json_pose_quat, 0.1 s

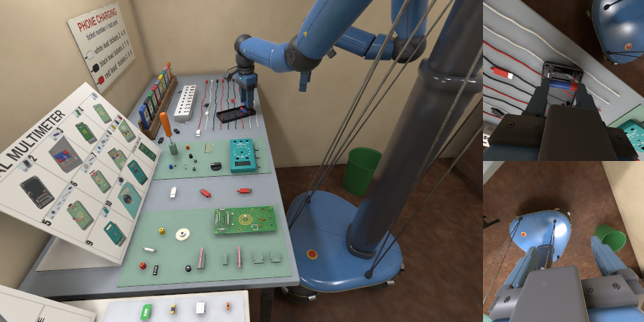R 267 -251 98, 0 0 -100, 0 -100 0, 94. L 483 -117 48, -1 1 -100, -74 67 1, 48. Base. Camera 153 751 509, 30 -70 -65, -93 -36 -4
{"right": {"position": [0.267, -0.251, 0.098], "rotation": [0.000, 1.000, 0.000, 0.000], "gripper": 0.094}, "left": {"position": [0.483, -0.117, 0.048], "rotation": [0.002, 0.408, -0.913, -0.004], "gripper": 0.048}, "base": [0.000, 0.000, 0.000]}

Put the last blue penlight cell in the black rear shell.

{"right": {"position": [0.266, -0.250, 0.098]}, "left": {"position": [0.484, -0.121, 0.043], "rotation": [0.000, 0.398, -0.917, 0.001], "gripper": 0.044}}
